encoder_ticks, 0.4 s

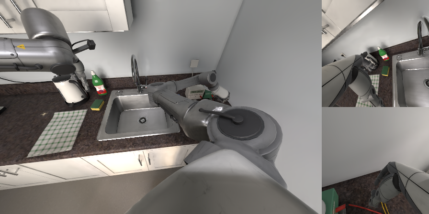R joints 68 17 114 89 -102 -53 92, 293 -757 103, 10 -43 -90, -98 -22 0, 6, tips 17 35 122, 18 67 124, 7 47 80, -11 44 71. L joints 111 37 -90 106 73 -75 96, 655 -55 354, 0 0 -100, -100 0 0, 104, tips 9 10 133, 25 -112 135, 6 -113 135, -11 -113 131. Torso joints 837. Base. Camera 119 -53 626, 53 -44 -73, -64 -77 0
2822,2239,3344,3065,883,1448,3090,6,17,35,122,18,67,124,7,47,80,-11,44,71,3310,2470,1021,3251,2884,1195,3146,104,9,10,133,25,-112,135,6,-113,135,-11,-113,131,837,0,0,2048

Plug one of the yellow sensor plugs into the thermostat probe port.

2776,2238,3351,2993,819,1323,3335,6,17,35,122,18,67,124,7,47,80,-11,44,71,3309,2470,1021,3251,2882,1196,3147,104,9,10,133,25,-112,135,7,-113,135,-11,-113,131,838,0,0,2048
